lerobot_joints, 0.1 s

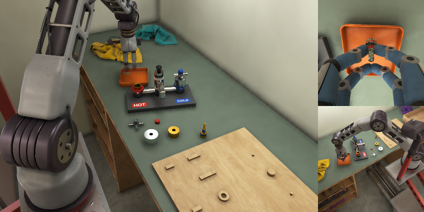R joints -51 45 84 0 52 -18, 690 505 72, -1 -1 -100, 35 94 -1, 6, tips 18 -10 146, 18 12 146, -18 5 145, -18 -4 145. Torso joints 393. Base. Camera 348 -484 690, 34 69 -64, 90 -44 -1
{"j1.pos": -51.5, "j2.pos": 44.8, "j3.pos": 83.6, "j4.pos": 0.0, "j5.pos": 52.1, "j6.pos": -17.8, "grip.pos": 4, "thumb_x.pos": 18.4, "thumb_y.pos": -10.0, "thumb_z.pos": 145.8, "index_x.pos": 18.4, "index_y.pos": 11.6, "index_z.pos": 145.7, "middle_x.pos": -18.4, "middle_y.pos": 5.3, "middle_z.pos": 145.2, "ring_x.pos": -18.4, "ring_y.pos": -4.4, "ring_z.pos": 145.3, "t1.pos": 392.6, "forward.pos": 0.0, "left.pos": 0.0, "turn_left.pos": 0.0}

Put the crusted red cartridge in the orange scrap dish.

{"j1.pos": -51.4, "j2.pos": 45.1, "j3.pos": 84.0, "j4.pos": 0.1, "j5.pos": 51.3, "j6.pos": -17.9, "grip.pos": 0, "thumb_x.pos": 18.4, "thumb_y.pos": 10.5, "thumb_z.pos": 135.0, "index_x.pos": 18.4, "index_y.pos": -18.1, "index_z.pos": 128.7, "middle_x.pos": -18.4, "middle_y.pos": -22.5, "middle_z.pos": 127.3, "ring_x.pos": -18.4, "ring_y.pos": 23.5, "ring_z.pos": 127.2, "t1.pos": 392.6, "forward.pos": 0.1, "left.pos": 0.0, "turn_left.pos": 0.0}
